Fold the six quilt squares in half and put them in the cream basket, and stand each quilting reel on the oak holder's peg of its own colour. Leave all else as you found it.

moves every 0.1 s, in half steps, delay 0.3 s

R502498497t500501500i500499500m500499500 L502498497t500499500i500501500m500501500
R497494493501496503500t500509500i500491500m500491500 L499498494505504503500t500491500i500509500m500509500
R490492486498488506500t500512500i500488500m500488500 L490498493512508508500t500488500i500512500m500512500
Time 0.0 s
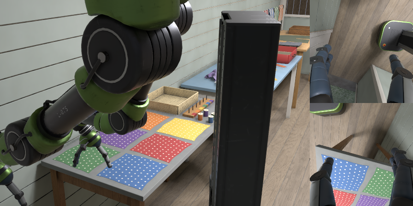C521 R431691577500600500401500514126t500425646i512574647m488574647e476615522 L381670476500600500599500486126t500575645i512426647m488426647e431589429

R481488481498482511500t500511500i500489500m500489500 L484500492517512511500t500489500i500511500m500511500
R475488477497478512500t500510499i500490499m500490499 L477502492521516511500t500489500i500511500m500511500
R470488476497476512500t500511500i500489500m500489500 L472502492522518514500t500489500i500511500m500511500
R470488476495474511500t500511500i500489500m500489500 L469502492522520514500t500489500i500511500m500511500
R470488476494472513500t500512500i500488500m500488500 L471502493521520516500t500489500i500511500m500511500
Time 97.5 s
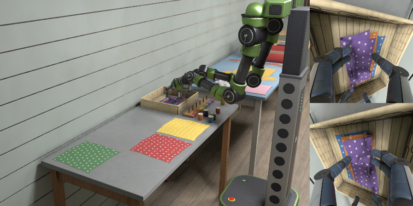C521 R550706863465591521578541452045t500468645i512531647m488530647e667672822 L528706827465591521422459547045t500532645i512470646m488469646e617672740

R469434518480500468500 L470434521480500468500
R469444518482500469500 L469444518481500471500
R472456518484498473500 L472454518484500473500
R479468515487498480500 L477468514487500480500
R484478511491500485500 L484478511491500485500
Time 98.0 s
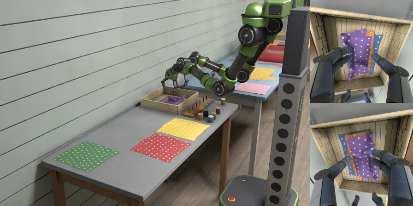C521 R545692866486599508584516448045t500468645i512531647m488530647e649665828 L523692830486599508416484551045t500532645i512470646m488469646e604665753

R491486506493500488500 L490486505493500488500
hold
hold
hold
hold
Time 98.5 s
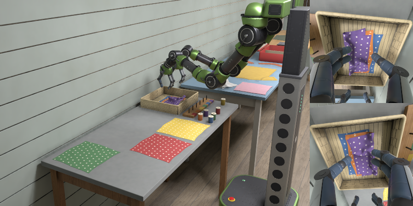C521 R541687868500600500586500448045t500468645i512531647m488530647e636656833 L519687832500600500415499552045t500532645i512470646m488469646e593656763

R500510500t500505500i500495500m500495500 L503512502t500495500i500505500m500504500
R499526502 L504528505
R497548505t500502500i500499500m500499500 L503548509m500504500
R498562506t500507498i500494499m500494499 L504560512t500498500
R498570506t500501500i500499500m500499500 L504568512t500490497i500507498m500507498
R497574505t500507499i500494499m500494499 L505572510t500498500i500502500m500501500
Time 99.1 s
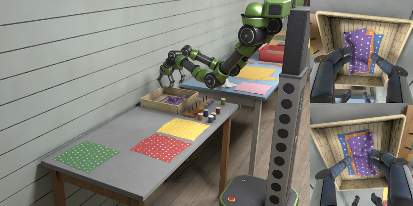C521 R540688869500600500586500448038t500472645i512528647m488527647e635656834 L519688833500600500415500552039t500529645i512473646m488472646e592655763

R497574505t500498501i500500501m500501500 L505574508t500492498i500506499m500506499
R498574503i500501500 L503574507t500504501i500497501m500498501
R498574503 L502574504t500504501
R499572502i500501500 L503572502
R499564502 L502564501
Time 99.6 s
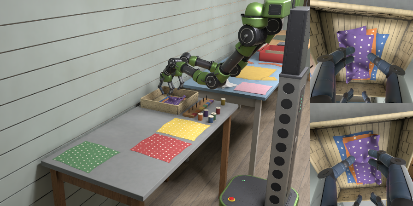C521 R539702870501600500586499448029t500477645i512523646m488523646e636656834 L519702835500600500415501552028t500522644i512478646m488476646e593656763

R500552500 L503554499
R500538500 L501538498
R501524498 L501526498
R501512498
R501504498
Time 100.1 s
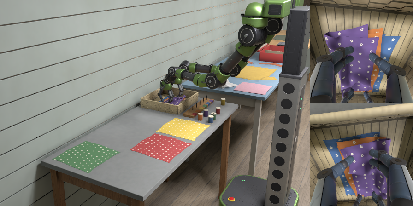C521 R539717871501600499586499448034t500474645i512525647m488525646e636656834 L519717836500600500415500552034t500526645i512475646m488475646e593656764

hold
hold
hold
hold
hold
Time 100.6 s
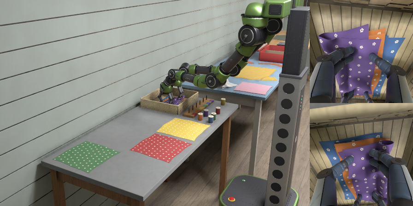C521 R539720871500600500586500448034t500474645i512525647m488525646e636656834 L519720836500600500415500552034t500526645i512475646m488475646e593655764

L498500499
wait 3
Li500500501
L501500498
Ri500499500 L503500495
L503500492500498500500
R503500499 L501502487
L501502484500496500500i500499500
R503500502 L500502481500496500500
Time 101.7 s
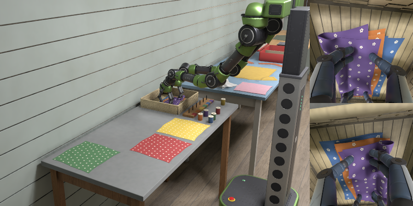C521 R539720871500600500586500448034t500474645i512525647m488525646e636656834 L519720836500600500415500552034t500526645i512475647m488475646e593655764

L501500479500494500500
R505502503 L501500479
L503500481499496502500i500497500
L501500484499496502500
L501502487i500496501
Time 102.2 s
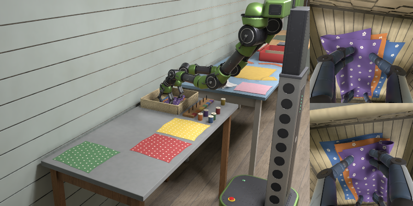C521 R539720871500600500586500448034t500474645i512525647m488525646e636656834 L519720834500600500413500550033t500526645i512477646m488475646e594657762

hold
hold
Rt500499501
hold
hold
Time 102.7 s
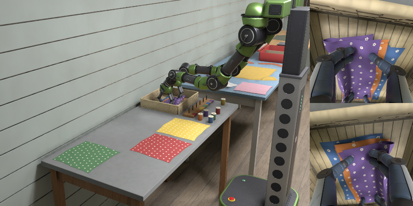C521 R539720871500600500586500448034t500474645i512525647m488525646e636656835 L519720831500600500412500548034t500526645i512476646m488475646e595658760

Li500496501
Lt500501501
R504492500t500494500i500505500m500504500 L502492497t500506501i500491502m500496501
R504476500t500493500i500506500 L502476497t500507500i500490501
R502454501t500493500i500506500 L501452498t500507500i500490501m500496500
R501430498t500497500i500503500m500502500 L500428500t500503500i500495500
R499414497t500501499i500501500 L499412502502502501500t500499500i500502500
R499406494i500499500 L496406502500504500500i500504499
R495404492t500502500 L492404505500506500500i500504499
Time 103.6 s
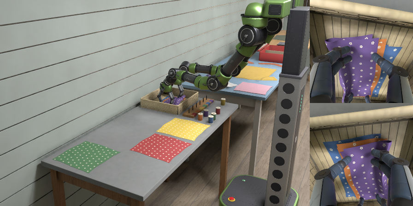C521 R539716872500600500586500448045t500468646i512530647m488529646e636656834 L519716830500600499412500547047t500533646i512466647m488471647e595658760

R492404490 L486404507
R489412491 L482412510500504500500t500499500
R489424491 L482424510500504500500i500501500
R493442493 L487440509
R497458493 L491458506
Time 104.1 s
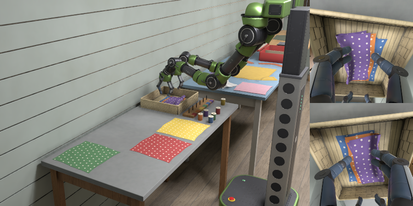C521 R538697871500600500586500448043t500469646i512530647m488529646e635655834 L517697831499600500413500550044t500531646i512470646m488470646e593657761

R498472496 L496474502
L497486501
R501494498
hold
hold
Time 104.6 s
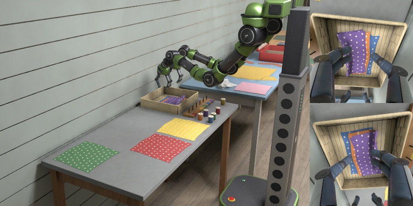C521 R536687869500600500586500448043t500470646i512530647m488529646e632653835 L514687833500600500414500551043t500531646i512470646m488470646e589653765

hold
B500503500
B500507500
B500513500
B500519500
B500525500
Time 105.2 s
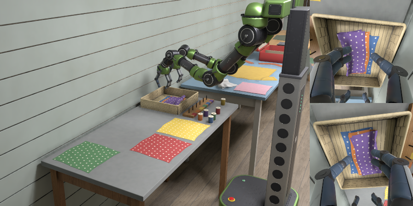C521 R536687869500600500586500448043t500470646i512530647m488529646e631653835 L514686833499600500414500551043t500531646i512470646m488470646e589653765

B500530500
L500498496 B500534500
B500539499
B500544499
B500549500
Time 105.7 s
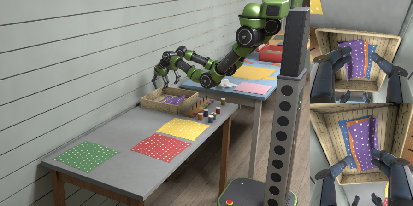C521 R530687859500600500586500448043t500470646i512530647m488529646e626653826 L508687823499600500414500551043t500531646i512470646m488470646e584653756

B500553500
B500557500
B500561500
B500564500
B500567499
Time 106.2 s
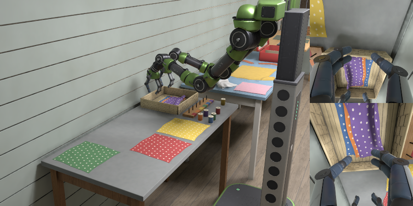C521 R518687839500600500585500448043t500470646i512530647m488529646e614653806 L495686802499600500414500551043t500531646i512470646m488470646e572653736

B500570499
B500572500
B500574500
B500575500
B500577499
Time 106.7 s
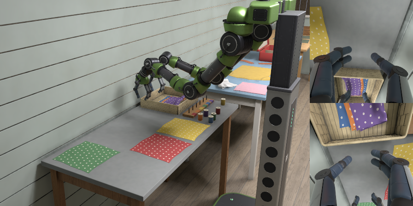C521 R500687810500600500585500448043t500470646i512530647m488529646e597653778 L478687773499600500414500551043t500531646i512470646m488470646e554653708

B501578499
B501578499
B500578500
B499577500
B500577500
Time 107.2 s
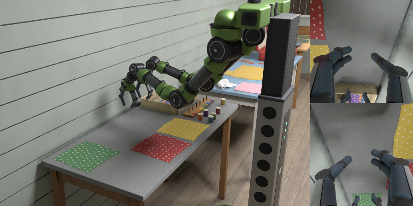C521 R480687776500600500585500448043t500470646i512530647m488529646e577653744 L457686740499600500414500552043t500531646i512470646m488470646e534653675

B500575499
B500574499
B500571499
L502498501500502500500 B500569500
B500566500
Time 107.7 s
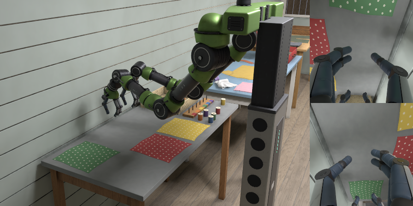C521 R459687743500600500585500448043t500470646i512530647m488529646e556653711 L437687706500600500414500552043t500531646i512470646m488470646e513653641

B500563500
L503498499500500500500 B500560500
B500556500
B500552499
L504498500 B501548499
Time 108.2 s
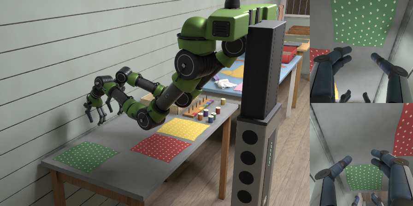C521 R441687713500600500585500448043t500470646i512530647m488529646e538653681 L419687677500600500415500553043t500531646i512470646m488470646e495652611

B500543500
B500538500
B500533500
B500528500
B500522500
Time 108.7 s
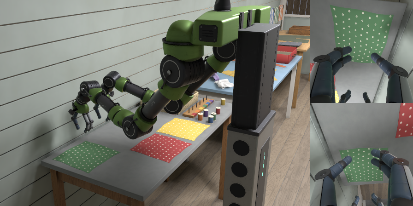C521 R428687692500600500585500448043t500470646i512530647m488529646e524653659 L405687656500600500415500552043t500531646i512470646m488470646e481652589

B500517500
B500512500
B500506500
hold
hold
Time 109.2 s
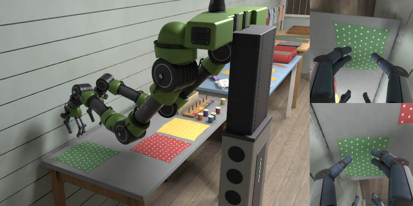C521 R422687682500600500585500448043t500470646i512530647m488529646e517653647 L399687646500600500415500552043t500531646i512470646m488470646e474653578

hold
hold
hold
R502500497 L502500497
R503512492 L503512492
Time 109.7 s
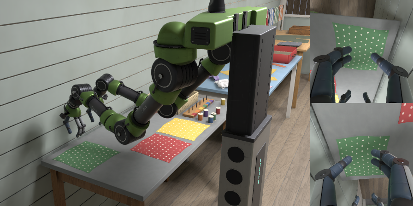C521 R421687682500600500585500447043t500470646i512530647m488529646e516653646 L399687646500600500415500553043t500531646i512470646m488470646e473653576

R506528487 L505528489
R507550481500502500500 L504550483500502500500
R508566477 L504566479
R508576477 L505576477
R508580477502502501500 L506580480500502500500
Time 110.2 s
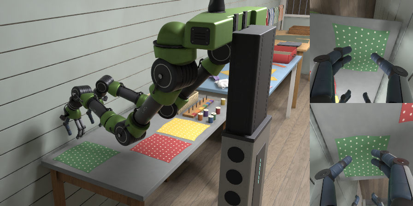C521 R422689680500600500585500448043t500470646i512530647m488529646e517653645 L399689645500600500415500553043t500531646i512470646m488470646e474653576

R507580481 L504580483
R505580484 L504582486500502500500
R507580490500502500500 L504580491502502501500
R504578493500502500500 L504580493
R503570495 L503570495502502501500
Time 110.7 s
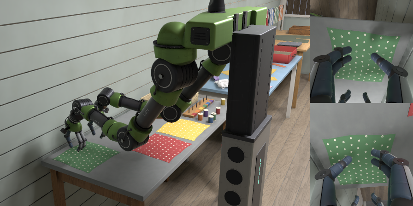C521 R423705676500600500584500446043t500470646i512530647m488529646e520657643 L400705641500600500416500554043t500531646i512470646m488470646e476657571

R502558497 L502558497
R501542498 L501540498
R503528499 L503528499
R503514499 L503514499500500500500
L503506499
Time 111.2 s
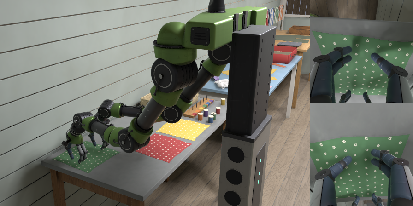C521 R423720675501600500584500445043t500470646i512530647m488529646e521657642 L400720640500600500416500555043t500531646i512470646m488470646e477658570

hold
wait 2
Rt500505500i500495500m500496500 Lt500495500i500505500m500505500
hold
Rt500505500m500496500 Lt500494500
Rt500506500i500495500m500496500 Lt500494500i500505500m500504500
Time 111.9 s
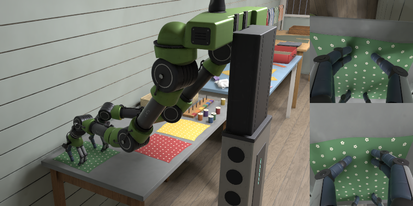C521 R423723675500600500584500445043t500470646i512530646m488529646e521657642 L400723640500600500416500555043t500531646i512470646m488470646e477658570

Ri500495500m500496500 Lt500494499i500505500m500504500
Rt500501499i500495500m500496500 Lt500497499i500505500m500504500
Ri500495500m500496500 Lt500499499i500505500m500504500
Ri500495500m500496500 Li500505500m500504500
Ri500495500m500496500 Li500505500m500504500
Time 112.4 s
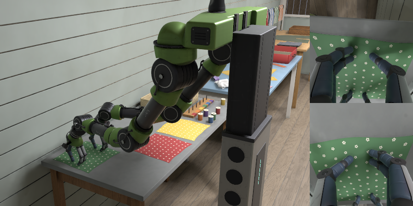C521 R423723675499600500584501445033t500473646i512524647m488524646e521657642 L400723640500600500416500555034t500526646i512474647m488477646e477658570

Ri500495500m500496500 Li500505500m500504500
Rt500499500i500495500m500496500 Li500506500m500504501
Ri500499500m500496501 Lt500501500i500501499m500504500
Rm500496500 Li500501499m500505500
Rm500495500 Lm500506500
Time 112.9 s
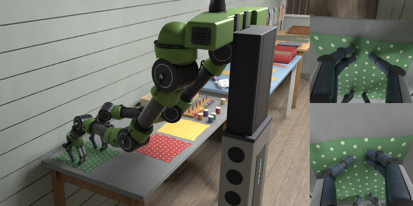C521 R423723675500600500584500445029t500473645i512520647m488518646e521657642 L400723640500600500416500555029t500525645i512476647m488482646e477658570

Rm500494500 Lm500501500
Lt500487496i500510497m500511495
Rt500512497i500489497m500489496 Lt500498500i500502500m500502499
Rt500502501i500496500m500497499 Lt500497501i500503501
Rt500503501i500495500m500498499 Lt500500502i500501502
Rt500502502i500497501 Lt500498501i500503501
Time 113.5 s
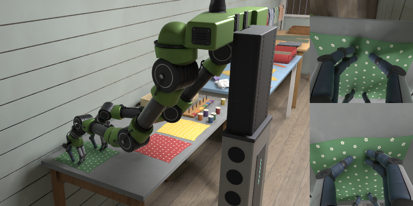C521 R423723675500600500584500445028t500472645i512519647m488515648e521657642 L400723640500600500416500555028t500526645i512477646m488485647e477658570

Rt500503500i500496500 Lt500496500i500504500
Rt500505500i500495500 Lt500495500i500505500
Rt500505500i500495500
Rt500505500i500495500 Lt500495500i500501500
Rt500505500i500494500 Lt500495500
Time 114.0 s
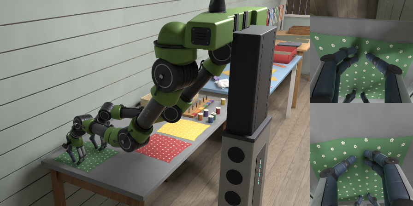C521 R423723675500600500584500445016t500479646i512513647m488512646e521657642 L400723640500600500416500555017t500519645i512482647m488487646e477658570

Rt500505500i500498499 Lt500495500
Rt500505500 Lt500495500
Rt500505500 Lt500495500
Rt500505500 Lt500495500i500501500
Rt500505500 Lt500494500
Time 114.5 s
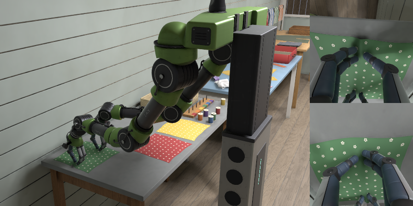C521 R423723675500600500584500445008t500486646i512510647m488512646e521657642 L400723640500600500416500555011t500512645i512482647m488487646e477658570

Lt500490495i500508497m500507497
Rt500514493i500490496m500490496 Lt500478487i500519493m500518493
Rt500526484i500480490m500480491 Lt500469478i500527488m500526487
Rt500530478i500475486m500474487 Li500524489
R501498498t500524482m500480489 Lt500480486i500518491m500519490
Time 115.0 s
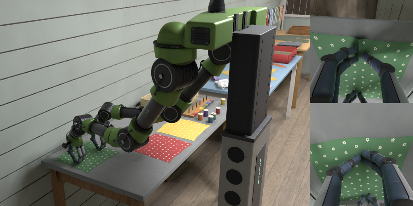C521 R423723675500600500584501445003t500490646i512508646m488512646e521657642 L400723640500600500416500555004t500507646i512483646m488488646e477658570

Rt500520486i500481489m500482490 Li500516492
Lt500510507i500495504m500496504
Ri500482490 Lt500508507i500497504m500498504
Lt500506506i500499503m500499503
Li500502501m500503501
